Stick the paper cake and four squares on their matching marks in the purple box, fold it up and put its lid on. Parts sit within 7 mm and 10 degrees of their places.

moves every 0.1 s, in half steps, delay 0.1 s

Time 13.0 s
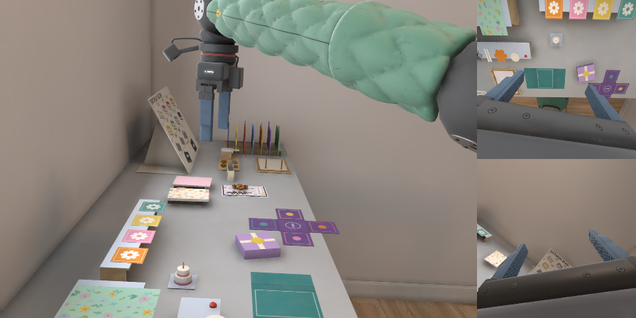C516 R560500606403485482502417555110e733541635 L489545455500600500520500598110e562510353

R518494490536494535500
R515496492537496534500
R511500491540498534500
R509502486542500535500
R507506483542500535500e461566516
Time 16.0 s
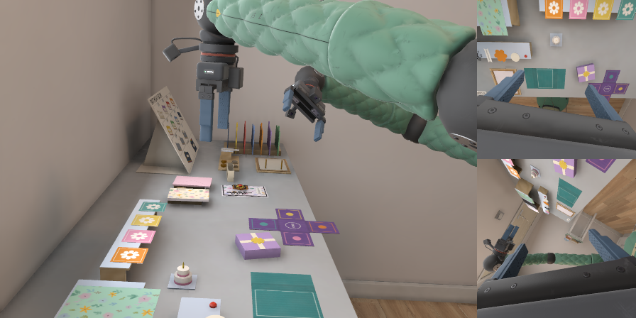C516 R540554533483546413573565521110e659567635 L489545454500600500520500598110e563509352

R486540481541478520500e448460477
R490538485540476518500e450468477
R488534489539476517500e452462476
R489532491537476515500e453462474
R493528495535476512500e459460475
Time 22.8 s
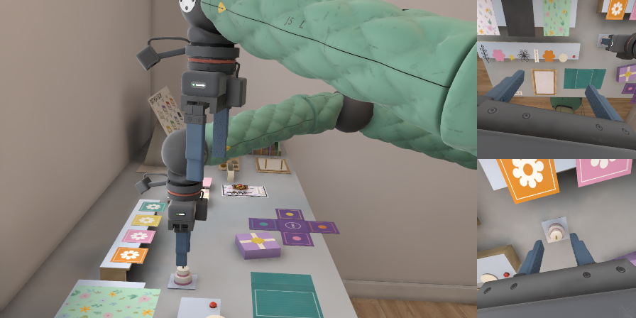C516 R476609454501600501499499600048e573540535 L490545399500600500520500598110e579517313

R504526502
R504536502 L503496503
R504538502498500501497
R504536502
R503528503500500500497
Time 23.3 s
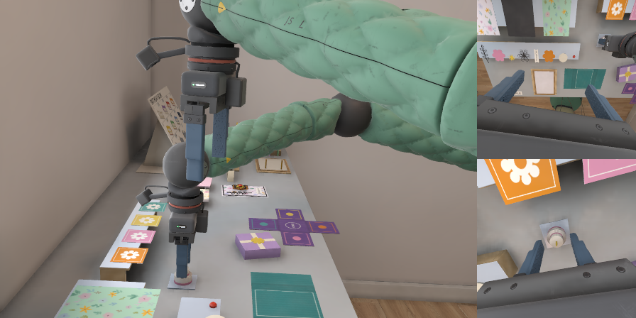C516 R476617454500600500499500600045e573544536 L489545399500600500520500598110e579517313

R503512500
R503502500
hold
R503496503500500500497
hold
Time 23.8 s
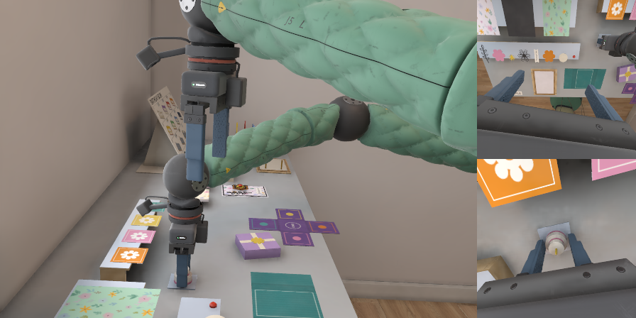C516 R476621454500600500499500600042e572546536 L490545399500600500520500598110e579517313

R501496502500500500497
hold
R503496500500500500497
hold
R503496503498500501497
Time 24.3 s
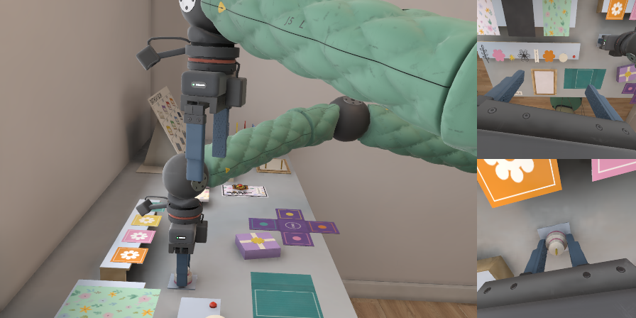C516 R476621454500600500499500600035e572546536 L490545399500600500520500598110e579517313

hold
hold
hold
hold
R503498500
R503498500
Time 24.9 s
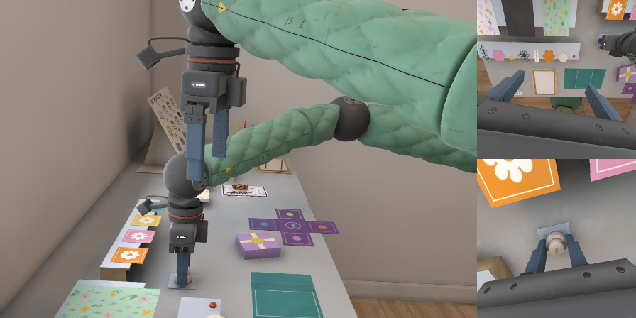C516 R476621454500600499499501600034e572546536 L490545399500600500520500598110e579517313

R504498499
hold
hold
R504478499
R507458505
R521444524e506478510
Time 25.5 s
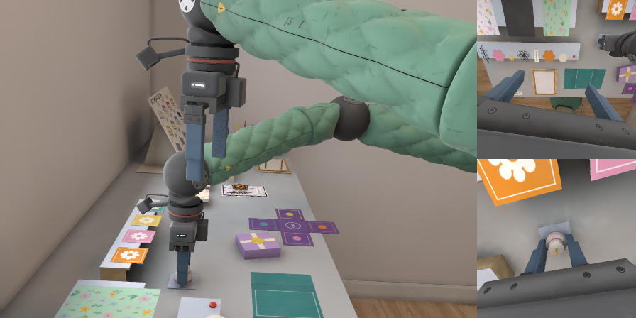C516 R476619453500600499499501600034e572546536 L489545399500600500520500598110e579517313

R537444545
R550448563500500500500
R557458575
R564472582
R565488584e536492580
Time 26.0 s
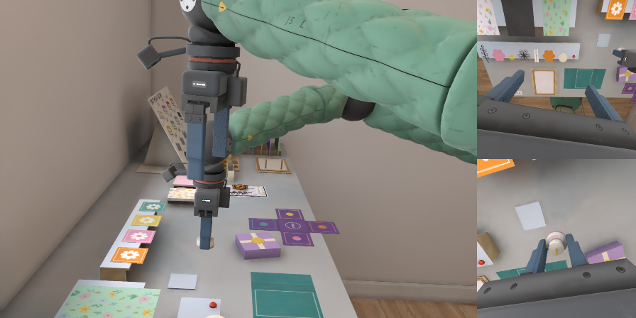C516 R487606468499600500499500600034e580535552 L490545399500600500520500598110e579517313

R565494584
R568496584
R570498585
R568498587e548502575
R568496587
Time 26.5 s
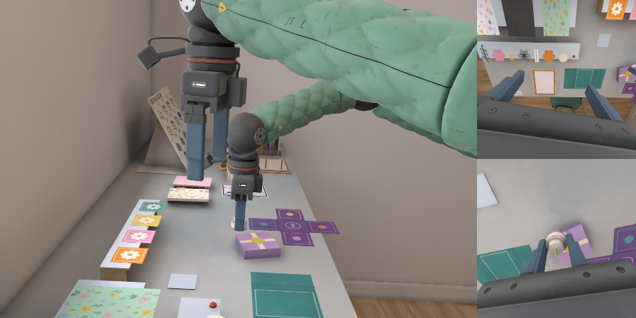C516 R505606490499600500499500600034e593532577 L490545399500600500520500598110e579517313

R567496585
R567502585
R567506585e558508566
R568512584
R566516581
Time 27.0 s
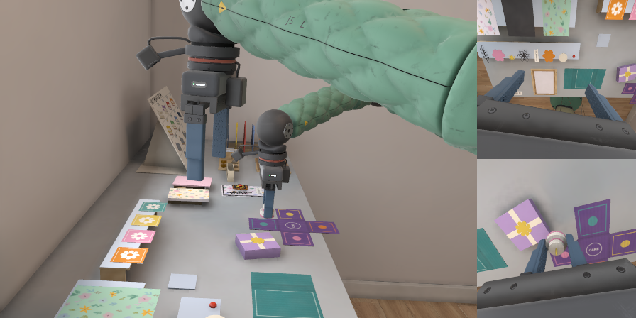C516 R524607515499600499499501600034e615532603 L490545399500600500520500598110e579517313

R563526581
R556528570
R544526557e539520535
R530518537
R517510520
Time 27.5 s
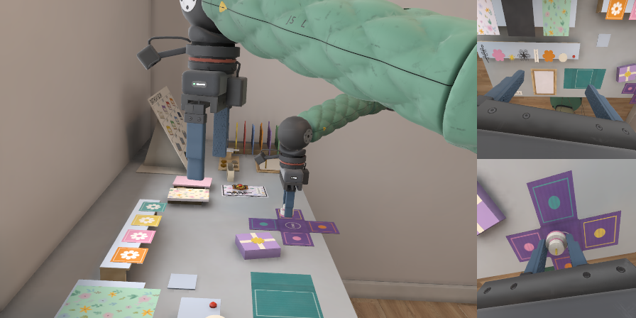C516 R537614532499600499499501600034e630537616 L490545399500600500520500598110e579517313

R508502506
hold
hold
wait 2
R513510499
R523524499500500503500
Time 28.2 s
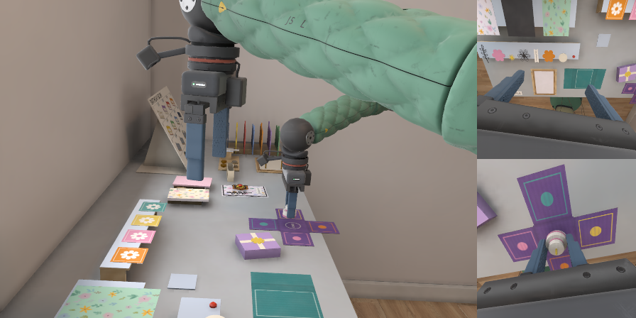C516 R538615533500600500499500600034e631537617 L490545399500600500520500598110e579517313

R520528501
R508522501
R503520500
R502516499
hold
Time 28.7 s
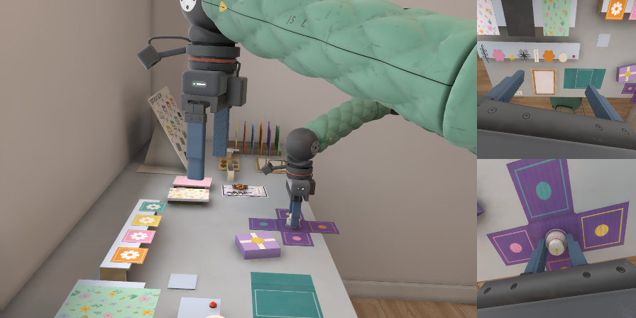C516 R541621533499600500499500600034e632540618 L490545399500600500520500598110e579517313

hold
R503504500
hold
R501498502
hold
hold
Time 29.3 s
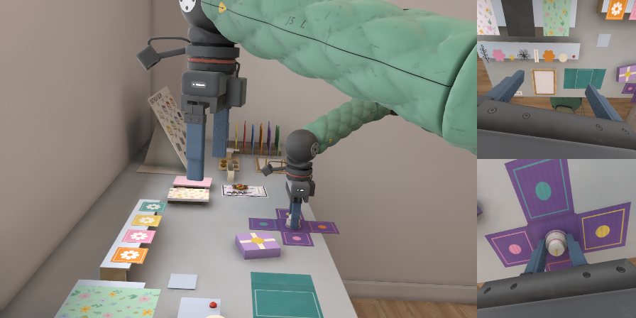C516 R540622533498600500499500600034e631541618 L490545399500600500520500598110e579517313

hold
R503498500500500500515
hold
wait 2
R502496499
R502480499
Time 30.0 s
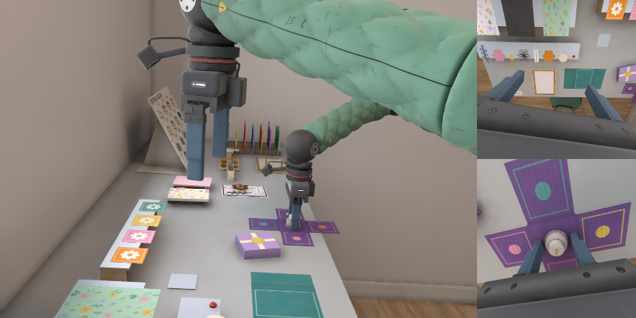C516 R541622533499600500499500600049e631541618 L490545399500600500520500598110e579517313

R500462500
R485442498
R465428493e472474474
R441430488e454472460
R422440484500500500508e441478451
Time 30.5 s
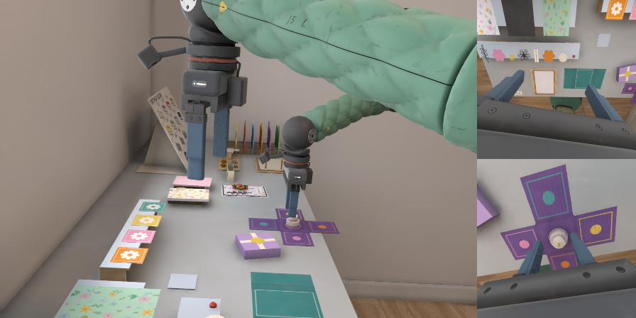C516 R537611532499600500499500600049e630537616 L490545399500600500520500598110e579517313

R409458481e427490441
R403474481e421500437
R401488481e419508432
R398494481e418512428
R401498481
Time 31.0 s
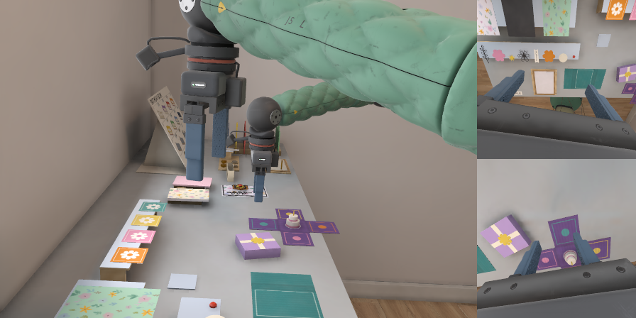C516 R512602527499600499499501600057e614532603 L489545399500600500520500598110e579517313

R399498482501500502509
R402500482
R399500482e424524410
R399498482
R402498482500500500500
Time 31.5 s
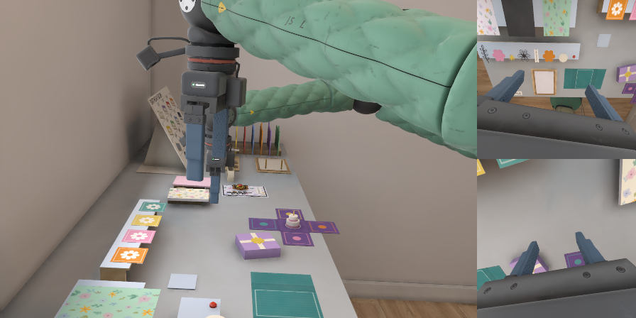C516 R482602521500600500499500600066e593536579 L489545399500600500520500598110e579517313

R402500482
R408500483501500502507
R426498488
R447498491
R472498498
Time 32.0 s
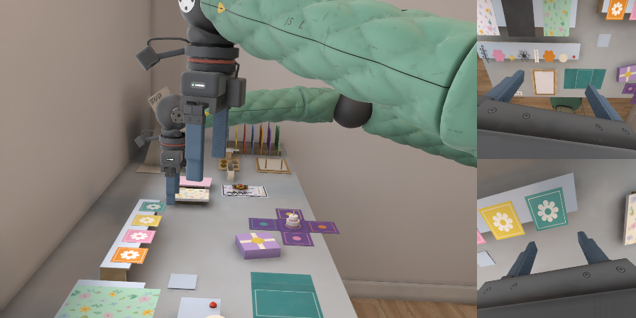C516 R458602516501600500499500600073e579543555 L489545399500600500520500598110e579517313

hold
hold
hold
hold
hold
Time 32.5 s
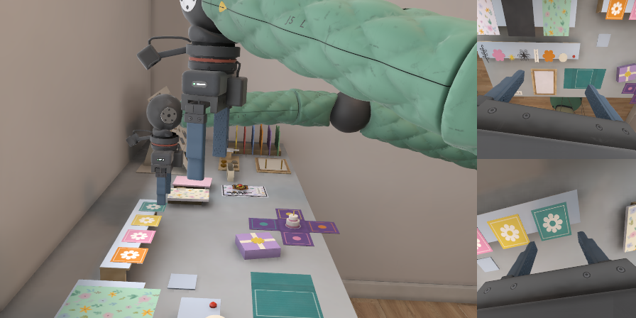C516 R455602516500600500499500600073e578544554 L490545399500600500520500598110e579517313

hold
hold
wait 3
R503496503
hold
hold
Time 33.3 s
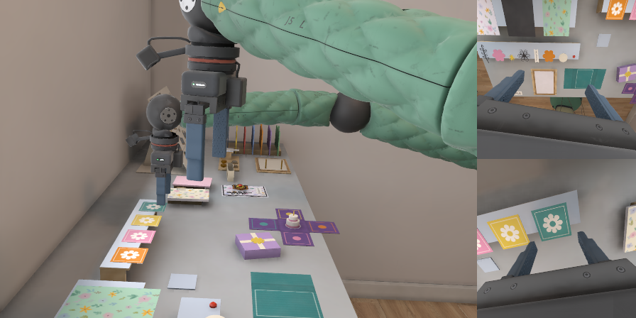C516 R455602516500600500499500600073e578544554 L490545399500600500520500598110e579517313

R504496502
hold
R504502502
R504514499
R506524500500500500497
R506528500
R504522502498500501497
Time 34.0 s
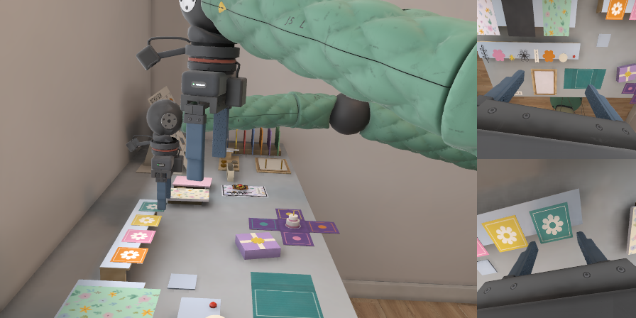C516 R456606516500600500499500600070e578545554 L490545399500600500520500598110e579517313

R503508500
hold
R504496502500498500497
hold
R504498502500500500497
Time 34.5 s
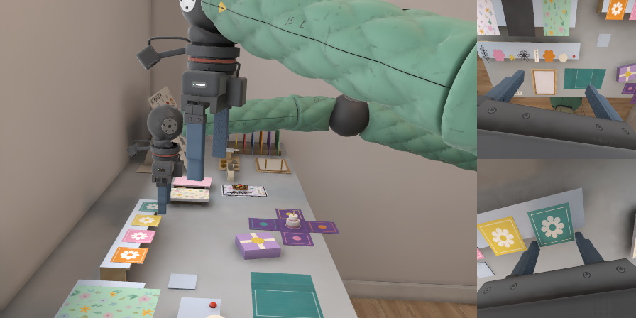C516 R456608516500600500498500600064e578547555 L490545399500600500520500598110e579517313

hold
R504496502500500500497
hold
hold
hold
R508478503
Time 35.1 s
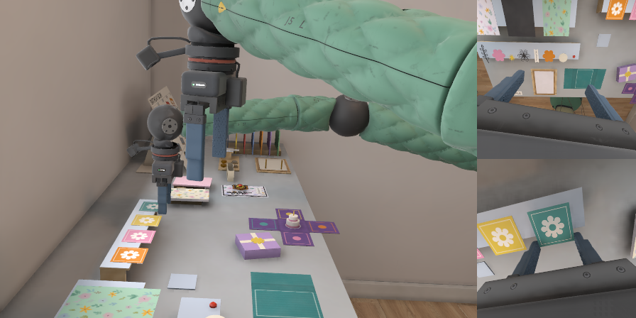C516 R456608516500600500498500600061e578547555 L490545399500600500520500598110e579517313

R521462506e498488491
R552460513
R582472521500500497500
R600484526
R605494525499500496500
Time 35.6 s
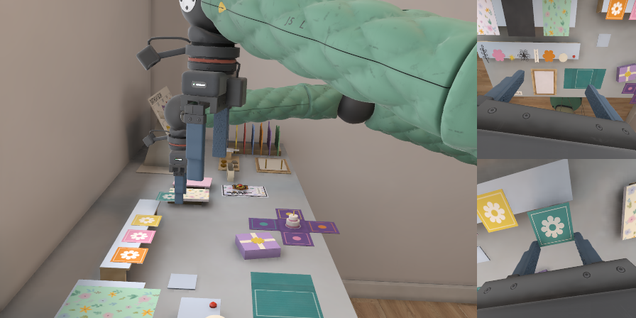C516 R468602519501600500498500600061e584540566 L490545399500600500520500598110e579517313

R607498525499500496500
R609500524499500496500e549494571
R607506525499500496500e550496566
R607512525499500496500e550504563
R605524525499500496500e546514558
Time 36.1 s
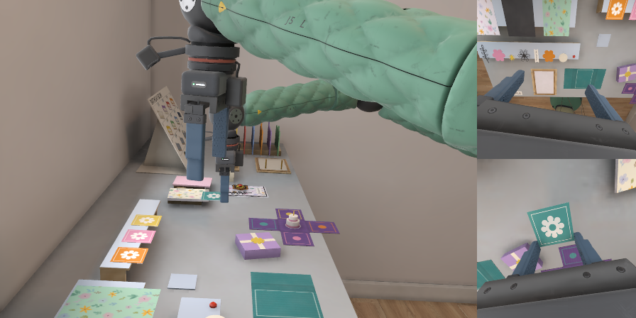C516 R496603525503600500498500600061e601534590 L490545399500600500520500598110e579517313

R599528525499500496500e545516554
R595536523499500496500e542520548
R589540520499500496500
R570534516
R549522513500500497500
